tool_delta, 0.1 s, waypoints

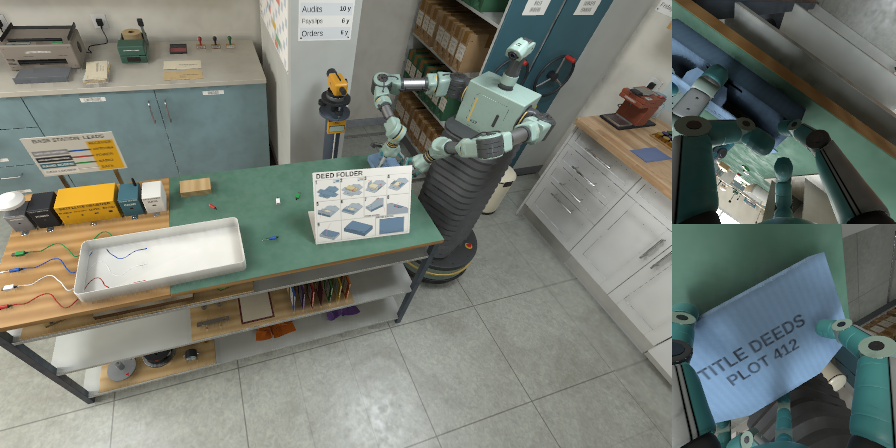R 374 1114 1452, 5 95 30, 59 -27 76, 132, tips 0 -100 137, 47 19 144, -62 36 146. L 455 1120 1355, -49 86 12, 84 51 -21, 10, tips 0 0 146, 17 -10 108, -16 -10 108. Base. Camera 1162, 7 74 66, 100 -10 0

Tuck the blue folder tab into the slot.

R494481498508508476496t500500500i491503502m500500500 L500503504499500500511t500515506i499500500m500500500 B500500500
